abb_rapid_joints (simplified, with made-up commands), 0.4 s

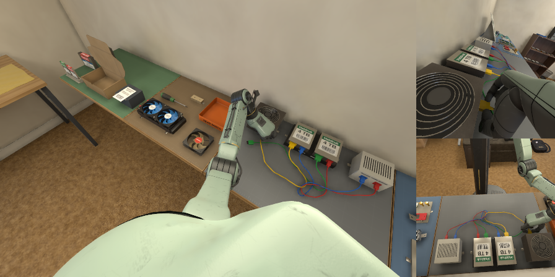R joints 57 41 63 -42 -106 113, 304 -627 37, 2 -29 -96, -100 -7 0, 7, tips 18 37 128, 24 74 132, 8 54 76, -13 52 67. Torso joints 571. Base. Head -42 54. Camera 84 -46 743, 44 -39 -80, -66 -75 0
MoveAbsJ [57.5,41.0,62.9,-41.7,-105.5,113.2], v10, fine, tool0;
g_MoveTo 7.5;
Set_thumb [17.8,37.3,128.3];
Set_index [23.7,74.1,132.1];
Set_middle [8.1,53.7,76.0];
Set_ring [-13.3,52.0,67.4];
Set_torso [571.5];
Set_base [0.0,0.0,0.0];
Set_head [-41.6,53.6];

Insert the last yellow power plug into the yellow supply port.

MoveAbsJ [57.7,42.5,60.0,-42.5,-104.1,107.9], v30, fine, tool0;
g_MoveTo 0.0;
Set_thumb [25.0,62.3,114.2];
Set_index [29.9,46.1,113.2];
Set_middle [8.1,53.7,76.1];
Set_ring [-13.3,52.0,67.5];
